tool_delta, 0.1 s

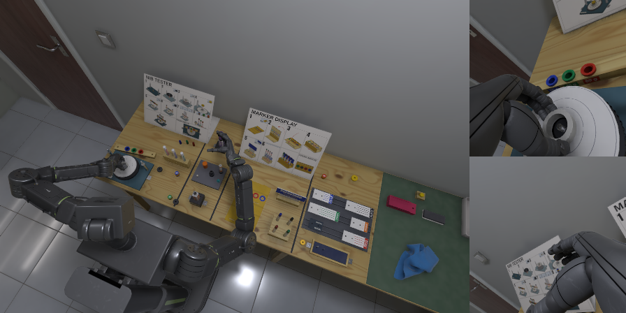R -92 1043 589, -91 12 39, 39 2 92, 81, tips 13 -10 103, 18 89 104, 3 90 105, -11 90 102, -24 88 86. L -598 1310 600, 8 100 3, 28 1 -96, 34, tips 13 -10 105, 20 -57 106, 5 -55 105, -8 -36 47, -18 -35 43. Base. Camera 1382, 0 90 44, 100 0 0

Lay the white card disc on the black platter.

R500500500 L498497506501500500485t502479497i498512497m500508497r500500500l501501501 B500500500
